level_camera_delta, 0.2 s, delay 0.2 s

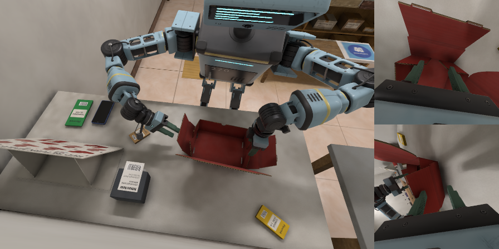R -46 679 379, 79 58 -19, -56 82 13, 52. L 286 682 316, -1 100 -6, -22 -6 -97, 61. Base. Camera 770, 1 85 53, 100 -1 0

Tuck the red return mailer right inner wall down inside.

R547497489499500494517 L480520508510500498457 B500500500
